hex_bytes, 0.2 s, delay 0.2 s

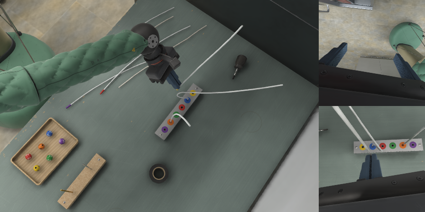R 75 1046 381, 49 79 -37, -48 -11 -87, 2. L -223 814 1036, 0 100 0, -71 0 -71, 110. Camera 1135, 2 96 28, 100 -2 0

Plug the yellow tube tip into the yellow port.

85B7A28987F5872886FFF800800800800800800000
